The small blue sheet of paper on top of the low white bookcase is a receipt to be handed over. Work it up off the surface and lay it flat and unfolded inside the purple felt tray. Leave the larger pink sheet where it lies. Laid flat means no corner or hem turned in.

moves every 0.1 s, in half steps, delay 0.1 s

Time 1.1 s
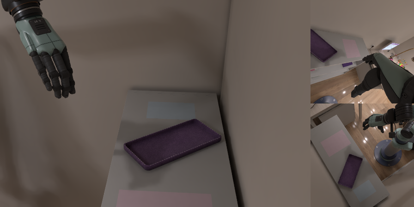C529 R447595451500600500568500426096t515488623i521606624m504606625r487607622l472604602e345582505

hold
Rm500498500
Ri498500500m500481499r500489501l500498501
Ri496500500m500456485r500458494l502476507
Ri495500500m502445462r502437467l506446496
Rm502459456r503449447l507439468
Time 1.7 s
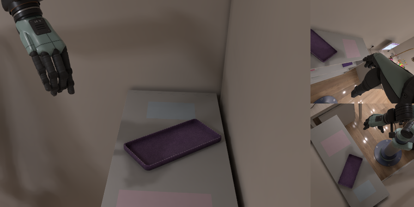C529 R447595451500600500568500426086t515488623i518605624m504572617r487577620l473589608e345582505

Ri498500500m502482469r502477457l505461455
Rl501489465
Rm500499494r500500496l500500486
Rm500500495r500500498l501500497
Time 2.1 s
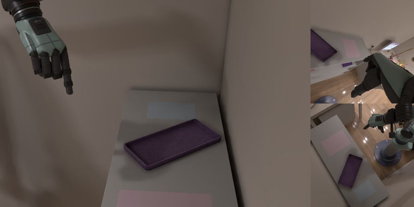C529 R447595451500600500568500426071t515488623i516605624m506543578r490540571l478538564e345582505

Rr500500498l501500498
R504502499500498500500r500500498
R510506500500496503500r500500498
R518510502499494506500r500500498l500500498e501490467
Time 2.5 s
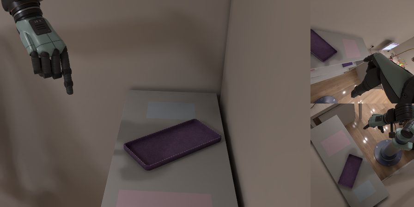C529 R447596451500600500568500427072t515488623i515605624m506543574r490539569l479538562e345582505

R527514503499490506500e504486450
R538520505500488507500e506484434
R549524509499484508500r500501499l500501499e514484423
R559530514497482510500e521484413
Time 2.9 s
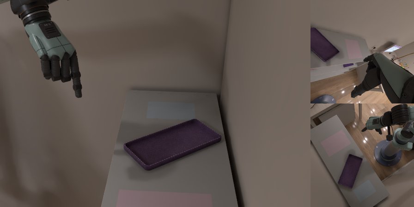C529 R451598451496600499572502430072t515488623i515605624m506543574r490539567l479538560e346580498

R567534521496478508500e531486406
R577538528496474508500
R585542540497472507500
R596546551496470505500
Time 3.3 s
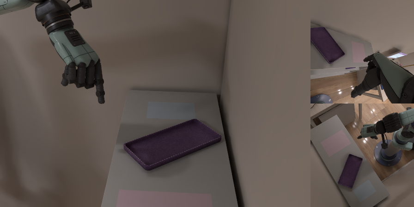C529 R462604455491600496580505440072t515488623i515605624m506543574r490540566l479539559e350577483

R600548564497468502500
R605552577497468500500e595518402
R604554590498466497500e606526411
R605556602499466496500e616536421
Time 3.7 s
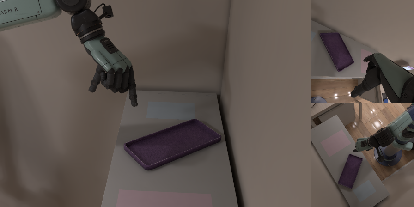C529 R479612465490599493589505455072t515488623i515606624m506543574r490540566l479539559e363578465

R601556612501466494500e621544435
R594558620503468493500e624550450
R586558626505472494500e623556466
R577558627507474493500e620560478
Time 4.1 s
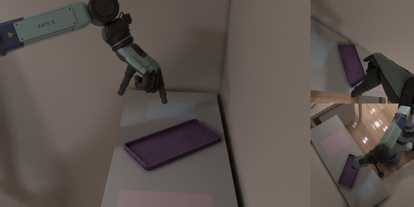C529 R496621484494599491596503473072t515488623i515606624m506543574r490540566l479539559e383585453

R568556626507476493500e613562490
R558554621507478493500e602562498
R549550613508480494500e591558506
R538546601508484494500e579554510
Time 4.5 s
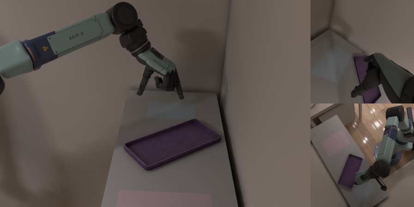C529 R507630505499600495599500487072t515488623i515606624m506543574r490540566l479539559e403595451

R530540587508486494500e565548512
R523534572506490495500e553540511
R517524554505492496500e540532511
R510516535
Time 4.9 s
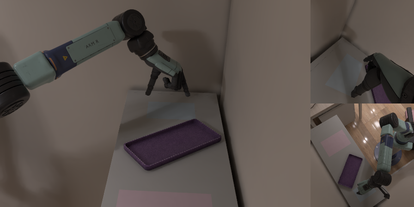C529 R512637519502600499600498494072t515488623i515606624m506543574r490540566l479539559e415603453

R506508518
hold
hold
hold
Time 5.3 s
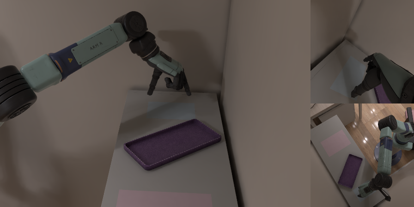C529 R513638522502600500600498496072t515488623i515606624m506543574r490540566l479539559e418606454

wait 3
R498504501t500511501i500489501
R498508501
R498512501t500514501i500487501
R498514501t500512500i500487500
R500516503t500513500i500487500
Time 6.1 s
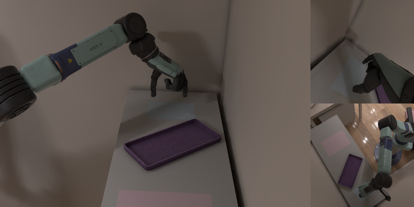C529 R513639523502600500600498496051t515501624i515592625m506543574r490540566l479539559e418606454

R500518503t500512500i500489500
R501518502t500505500i500497500r500500499
R500518500t500503500i500497500r500500499
R500518500t500499500r501500500
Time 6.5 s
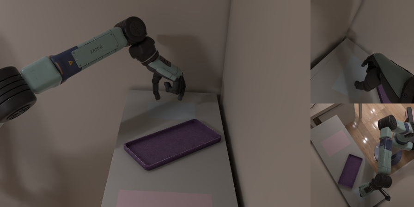C529 R513642523502600500600498496033t515513624i516580625m506543574r490540566l479539559e418606453

R498518501t500503500i500494500m500500499r500500499l500500499
R500518503t500502500i500499500m500500501r500500501l501500500
R500518503t500504500i500496500m500500499r499500500
R501518502t500501500i500502500m500500501r500500501l500500501
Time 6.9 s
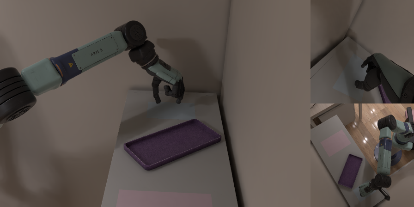C529 R513645523502600500600498496030t515515624i516576625m506543574r490540566l479539559e418607453

R500518500e505508494
R500518500t500499500
R498516501
R498516501
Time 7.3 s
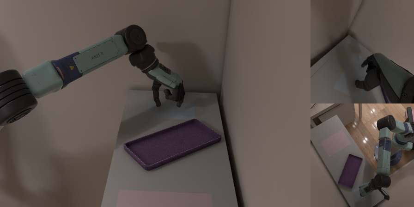C529 R513648523502600500600498496030t515516625i516578625m506543575r490540566l478539560e419607452

R500514500
R500514500
R500510500
hold
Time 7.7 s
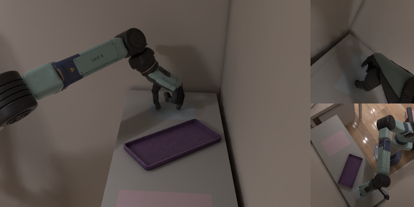C529 R513651523502600500600498496030t515515625i516578625m506543575r490540566l478539560e419608451

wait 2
R490504500
R478506501
R460506502
R445506503
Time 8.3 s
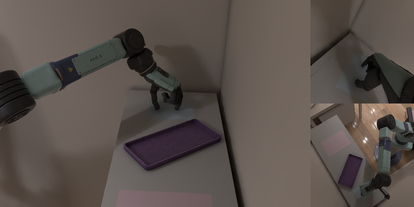C529 R511651523502600500600498496027t515518624i516578625m506543575r490540566l478539560e418607451

R429506504t499496500e460474475
R421506503t499495500
R416504504t499494500
R416504504t500493501
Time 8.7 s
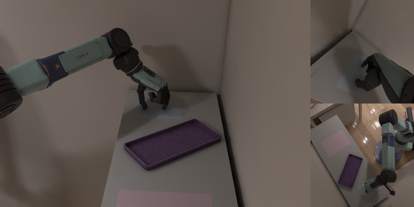C529 R500651524503600500600497496027t515519624i516578625m506543575r490540566l478539560e412603447

R424504503t500493501
R437504501
R454506501e475488489
R470504502
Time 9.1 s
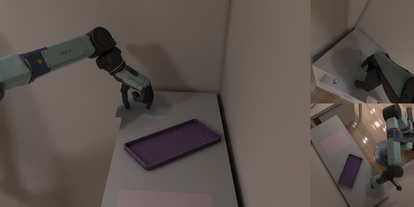C529 R488651524503600500600497495030t515515624i516578625m506543575r490540566l478539560e404598445

R480498502
R484488502501500494500
R471476501500500483500t501500500
R452470502499500471500t500503500
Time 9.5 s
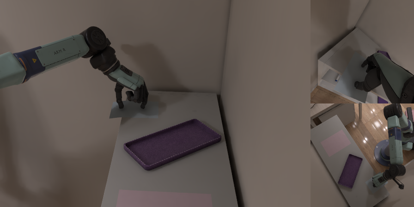C529 R485650524504600500600496495034t515512625i516578625m506543575r490540566l478539560e401597444

R432478505498500462500e398450499
R422490504498500457500t500503500e386450503
R424510503496500454500e392456511
R434528504498500452500
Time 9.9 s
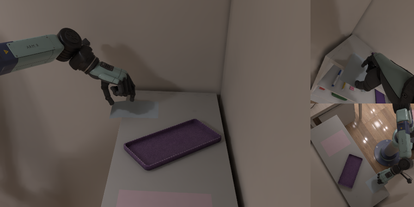C529 R475646525525597499597475495031t515515625i516578625m506543575r490540566l478539560e387589443

R455542503498500452500
R478546501498500452500
R504538499497500458500
R522526499499498464500
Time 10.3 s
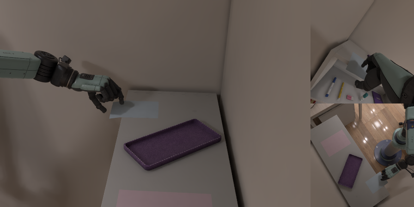C529 R469652525551586497586449496030t515515625i516578625m506543575r490540566l478539560e373583449

R530512501
R529504499
R522500499
hold
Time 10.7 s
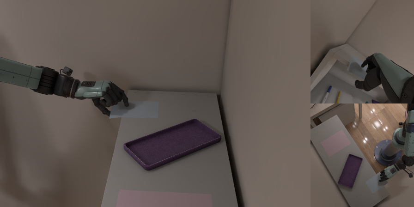C529 R474654525561579498579439497030t515515625i516578625m506543575r490540566l478539560e372581457

hold
R503500500
hold
hold
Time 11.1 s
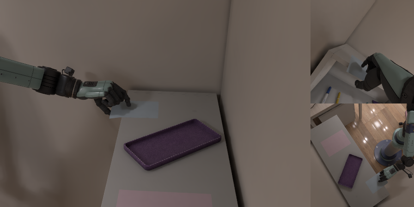C529 R475654525561579498579439497030t515515625i516578625m506543575r490540566l478539560e373581457

hold
R500498500t500505500i499495500
hold
R499496498t500505500i500495500
R500496497499498498500t500505500i500495500
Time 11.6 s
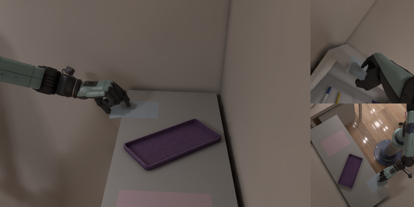C529 R475654525561579498579439497024t515519625i515574625m506543574r490540566l478539560e374581457

R500496497t500504500i500495500
R502496499t500505500i500495500
R500496500500498500500t500505500i500495500
R500494500t500505500i500495500
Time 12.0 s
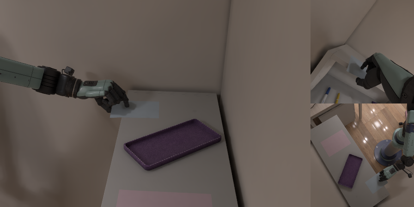C529 R475653525562579498579438498017t515524625i515569625m506543574r490540566l478539560e373581457

R500494500500498500500t500505500i500495500
R497494500t500505500i500495500
R497494500t499505500i500495500
R496494501t500505500i501494500
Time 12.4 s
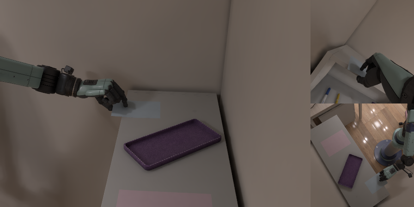C529 R475652525562579498579438498008t515530625i515563626m506543574r490540566l478539560e372581457

R494494499t500505500i501494500
R494492499t500505500i500494500
R493492500t500506500i500494500
R496490501t500506500i501494500
